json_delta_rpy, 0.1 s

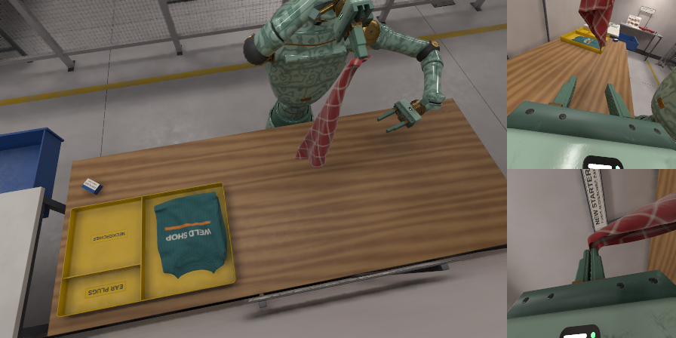R 542 -78 703, 95 1 -31, -31 1 -95, 2. L 482 223 247, 20 -95 -26, -98 -20 0, 53. Base. Camera 991 -414 1137, -42 6 -91, 18 98 -3

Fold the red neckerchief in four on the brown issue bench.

{"right": {"grip": 0.00}}
